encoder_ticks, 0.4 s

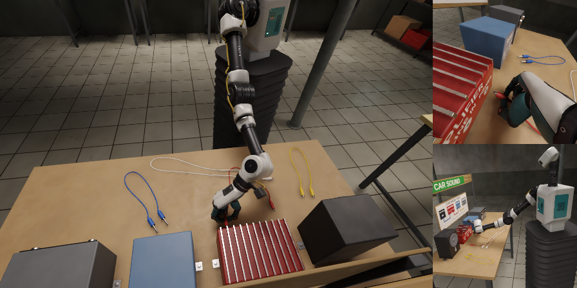R joints 40 18 32 -32 -64 125, 554 -551 25, 39 -18 -90, -41 -91 0, 0, tips 19 35 105, 19 55 107, 6 45 62, -10 43 56, -22 42 51. Torso joints 444. Base. Camera 752 -739 716, -56 38 -74, 53 85 3
2504,2253,2416,1685,1321,3466,0,19,35,105,19,55,107,6,45,62,-10,43,56,-22,42,51,444,0,0,2048

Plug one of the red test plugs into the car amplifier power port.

2495,2252,2432,1688,1313,3462,0,20,44,101,21,47,102,6,45,62,-10,44,55,-22,42,50,444,0,0,2048
